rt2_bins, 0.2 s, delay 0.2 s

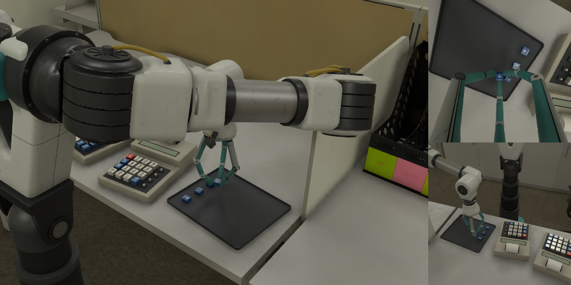R 470 -73 45, 0 3 -100, 16 99 3, 20, tips 0 -17 199, 14 8 199, -13 8 199. Camera -344 -670 821, 67 50 -55, 61 -79 1

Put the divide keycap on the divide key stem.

0 124 140 133 134 123 189 249 128 128 128 128 128 128 128 128 128
